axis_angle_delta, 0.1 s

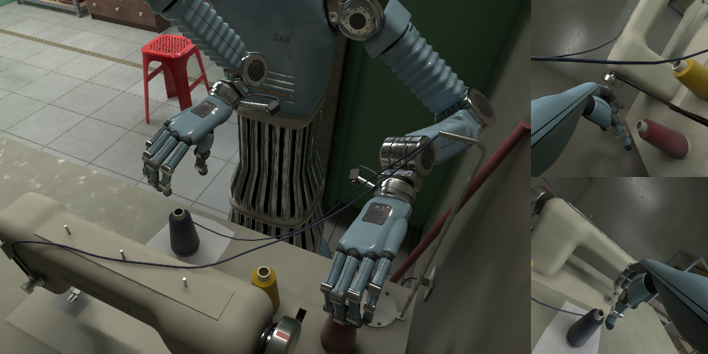R 434 -13 197, 22 -9 -97, 95 -21 24, 83, tips 16 40 127, 25 139 128, 6 139 127, -11 140 123, -28 143 106. L 516 351 158, 31 27 -91, -93 27 -23, 75, tips 16 -43 128, 25 -135 127, 6 -135 127, -11 -136 122, -28 -138 106. Camera 861 355 701, -67 -31 -68, -43 90 1

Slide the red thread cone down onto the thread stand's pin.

right position: 0.0 0.0 0.0; gripper: 8.3; thumb: 0.0 -0.2 0.0; index: 0.0 0.0 0.0; middle: 0.0 0.1 0.0; ring: 0.0 0.0 0.0; little: 0.0 -0.1 0.0
left position: -0.1 -0.2 -0.7; rotation: 0.08 -0.59 0.80 0.1; gripper: 6.8; thumb: 0.0 -0.5 0.0; index: 0.0 0.5 0.0; middle: 0.0 0.5 0.0; ring: 0.0 0.5 0.0; little: 0.0 0.5 0.0
